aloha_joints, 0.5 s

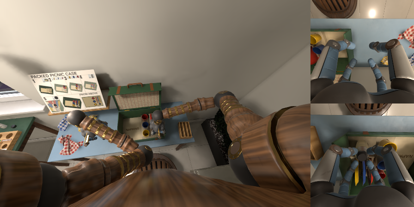R joints 40 60 -128 114 45 -73 46, 412 -68 154, 0 0 -100, 70 71 0, 46, tips 0 -33 179, 32 0 179, 0 33 179, -32 0 178. L joints 106 -31 -64 134 -31 -115 -105, 389 375 298, 0 0 -100, -71 71 0, 65, tips 0 42 179, 42 0 179, 0 -42 179, -42 0 179. Torso joints 633. Base. Camera 105 -10 1084, 53 -7 -84, -13 -99 0
[1.856, -0.536, -1.111, 2.332, -0.533, -2.011, -1.838, 0.33, 0.000, 0.042, 0.179, 0.042, 0.000, 0.179, 0.000, -0.042, 0.179, -0.042, 0.000, 0.179, 0.693, 1.047, -2.238, 1.986, 0.784, -1.276, 0.805, 0.23, 0.000, -0.033, 0.179, 0.032, 0.000, 0.179, 0.000, 0.033, 0.179, -0.032, 0.000, 0.178, 0.633, 0.000, 0.000, 0.000]

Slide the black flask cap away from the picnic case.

[1.856, -0.536, -1.111, 2.333, -0.533, -2.010, -1.838, 0.33, 0.000, 0.042, 0.179, 0.042, 0.000, 0.179, 0.000, -0.043, 0.179, -0.043, 0.000, 0.179, 0.719, 1.099, -2.193, 2.099, 0.830, -1.348, 0.825, 0.23, 0.000, -0.033, 0.179, 0.033, 0.000, 0.179, 0.000, 0.033, 0.179, -0.032, 0.000, 0.178, 0.633, 0.000, 0.000, 0.000]
